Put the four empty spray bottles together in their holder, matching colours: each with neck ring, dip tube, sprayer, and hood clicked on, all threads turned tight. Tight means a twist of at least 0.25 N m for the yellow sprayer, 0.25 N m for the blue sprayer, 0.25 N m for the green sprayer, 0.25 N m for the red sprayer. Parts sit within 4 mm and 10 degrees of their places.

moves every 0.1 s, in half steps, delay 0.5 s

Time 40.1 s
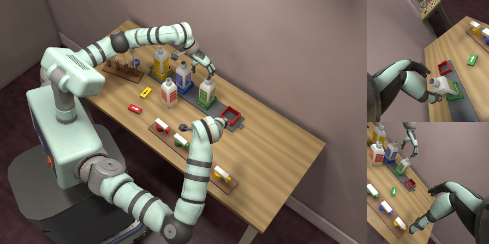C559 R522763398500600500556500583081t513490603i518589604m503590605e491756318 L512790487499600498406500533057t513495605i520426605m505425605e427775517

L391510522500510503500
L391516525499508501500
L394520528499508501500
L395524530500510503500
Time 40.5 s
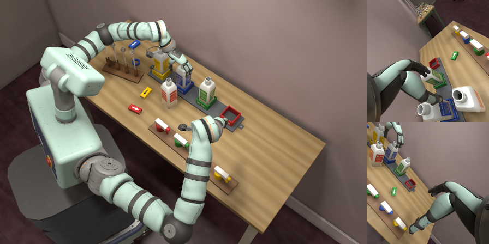C559 R522763398500600500556500583081t513490603i518589604m503590605e491757318 L489791489500600498408501539058t513496605i520425605m506425605e409779530

L396526531500510503500e384504502
L398528533500508503500e380504492
L399528534500508503500e376500482
L399528537501510501500e383506471
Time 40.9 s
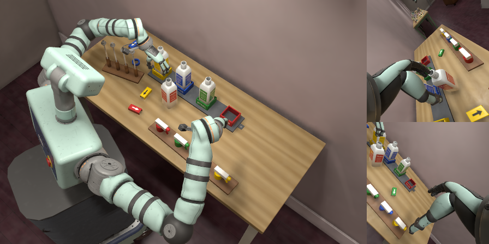C559 R522763398500600500556500583081t513490603i518589604m503590605e491757318 L466794494500600499411501545058t513496605i520425605m506425605e387781538

L399528540501510501500e393526461
L400528541501508501500e408544454
L403528544501508501500e416552449
L402530547500510503500
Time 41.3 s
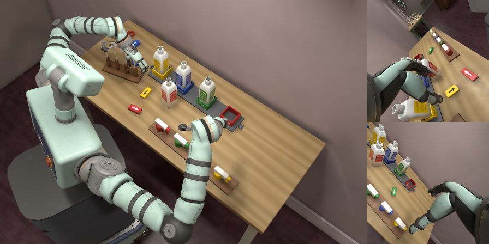C559 R522763398500600500556500583081t513490603i518589604m503590605e491757318 L443800501500600499414501551058t513496605i520425605m506425605e360782539

L404530548501510504500
L407532549503508503500
L411538550501508501500
L418550549501508501500e467530454
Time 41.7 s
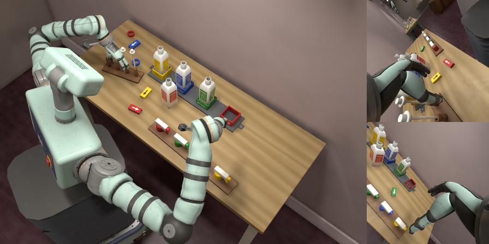C559 R522763398500600500556500583081t513490603i518589604m503590605e491757318 L422806509500600499417501556058t513497605i520425605m506425605e336788530

L425562548501508501500e477534459
L432568544501508501500e485530465
L441568539501508501500e492530470
L456562529501506501500e500528479
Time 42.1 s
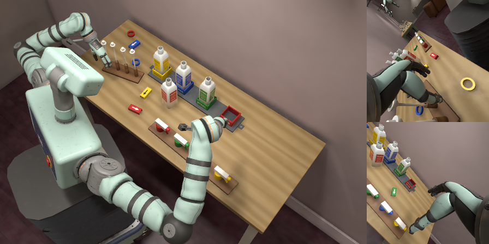C559 R522763398500600500556500583081t513490603i518589604m503590605e491757318 L402814520500600499421501562058t513497605i520425605m506425605e321797518

L468550518503506503500e504524486
L484528509
hold
hold
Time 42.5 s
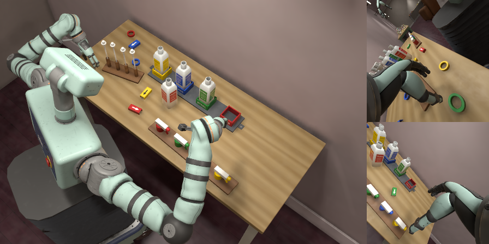C559 R522763398500600500556500583081t513490603i518589604m503590605e492757318 L386827531501600499426501567058t513497605i520425605m506425605e314804508

hold
hold
hold
hold
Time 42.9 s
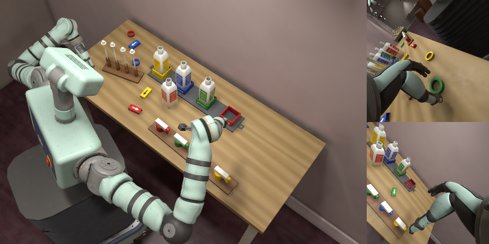C559 R522763398500600500556500583081t513490603i518589604m503590605e492757318 L379837536500600500428500570058t513497605i520425605m506425605e314809504

hold
hold
L500498497
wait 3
L500510497t500494500i500506500m500506500
L500522497499500499500t500489500i500512500m500511500
L499518499t500488500i500512500m500512500
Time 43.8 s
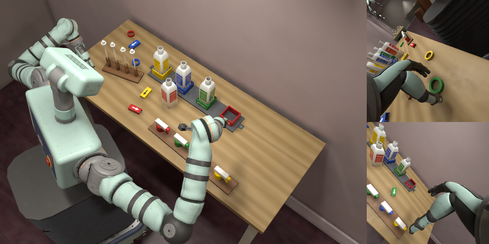C559 R522763398500600500556500583081t513490603i518589604m503590605e492757318 L379838535499600500428499570058t513497605i520425605m506425605e315809504

L499508499t500490500i500505500m500507500
Lt500497500i500505500m500505500
Lt500501500i500501500m500501500
Lt500495499i500503500m500503499
L499496499t501488498i500504499m500505498
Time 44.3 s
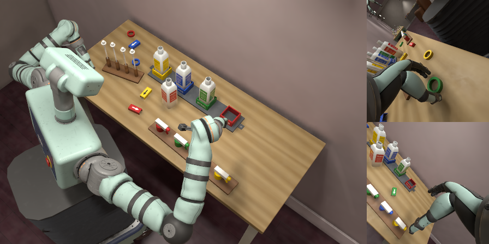C559 R522763398500600500556500583081t513490603i518589604m503590605e492757318 L379840535500600500428500570048t513492605i520431605m506431605e315811503

L502480496501498499500t501487497i499505499m499506498
L506460495t501486497i499507498m499508498
L518444487500496500500i499507499
L531436475500494500500
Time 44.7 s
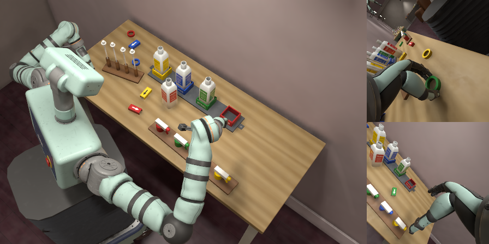C559 R522763398500600500556500583081t513490603i518589604m503590605e492757318 L379842535500600499428500570036t513486605i520438605m506437605e315812503

L544430466500492500500e507474526
L555426459499490499500e517474533
L563428457499490499500e520470541
L569436454499490499500e527468545
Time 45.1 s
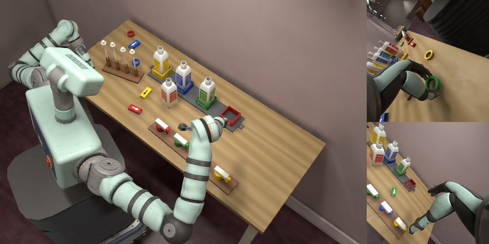C559 R522763398500600500556500583081t513490603i518589604m503590605e492757318 L380838535500600500428500569033t513484604i520438605m505438605e314810504

L575448452499490499500e541472549
L584460449499490499500e552474552
L589468450499490499500e561472556
L591470451500492497500
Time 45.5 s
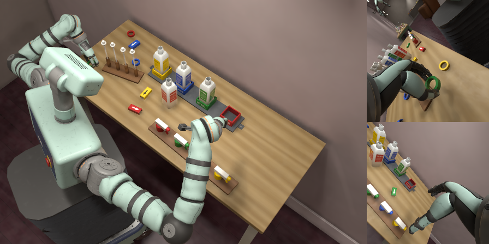C559 R522763398500600500556500583081t513490603i518589604m503590605e492757318 L389823528500600500424500565033t513484604i520439605m505438605e315803510

L593470454500492497500
L593468454499490499500e582444553
L593468457500490497500t499487498e594452545
L594468461499490496500e606470537
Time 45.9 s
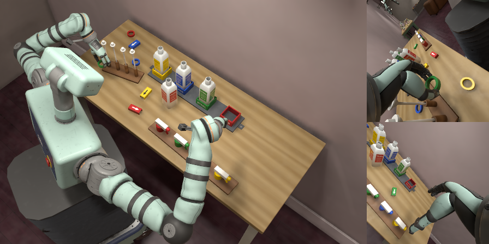C559 R522763398500600500556500583081t513490603i518589604m503590605e492757318 L406812518499600500419499559033t513484604i520439605m505438605e324796521

L596468463499490496500e619490528
L597470464500490497500e625506520
L600468467500490497500
L600468467500490497500
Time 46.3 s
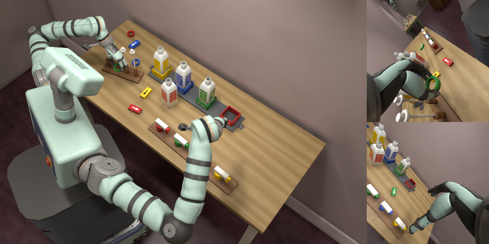C559 R522763398500600500556500583081t513490603i518589604m503590605e492757318 L427806507498600500415499553033t513484604i520439605m505438605e341784533

L598468469500490497500
L601470472500490497500
L602474476500490497500
L602480479500490497500t502486498
